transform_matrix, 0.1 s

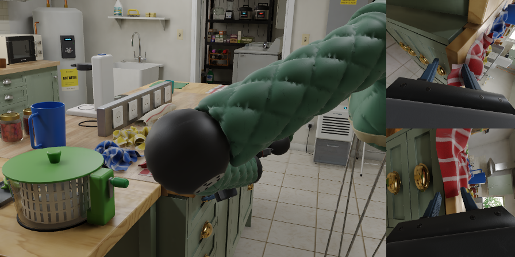R 551 -174 906, 83 51 -25, 21 13 97, 47. L 560 72 900, 69 -44 -57, 49 -30 82, 56. Base. Camera 255 1087 1400, 30 -91 -28, -95 -32 2
right matrix: -0.522 0.214 0.826 0.551 0.853 0.127 0.506 -0.174 0.004 0.969 -0.249 0.906; gripper: 0.047
left matrix: 0.533 0.486 0.693 0.560 0.846 -0.304 -0.438 0.072 -0.002 0.819 -0.573 0.900; gripper: 0.056
base: 0.000 0.000 0.000

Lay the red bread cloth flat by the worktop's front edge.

right matrix: -0.522 0.221 0.824 0.557 0.853 0.130 0.505 -0.172 0.004 0.967 -0.256 0.906; gripper: 0.044
left matrix: 0.533 0.485 0.693 0.560 0.846 -0.304 -0.438 0.073 -0.002 0.820 -0.573 0.896
